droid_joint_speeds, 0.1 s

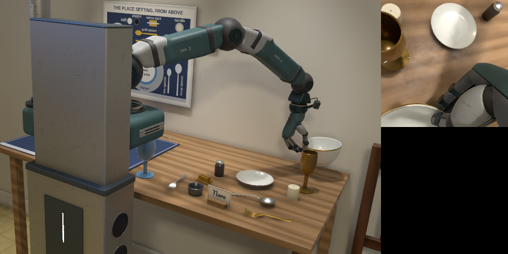R joints 33 66 56 58 -156, 619 -391 102, 32 -51 -80, -44 67 -60, 0, tips 15 38 123, 20 52 126, 4 53 125. Torso joints 668. Base. Camera -804 -706 583, 84 46 -29, 50 -87 6

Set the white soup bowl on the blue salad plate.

[-0.25, -0.70, 0.87, -0.13, 0.02, 1.00, 0.000, 0.000, 0.000, 0.000, 0.000, 0.000, 0.000, 0.000, 0.000, -0.001, 0.000, 0.000, 0.00]
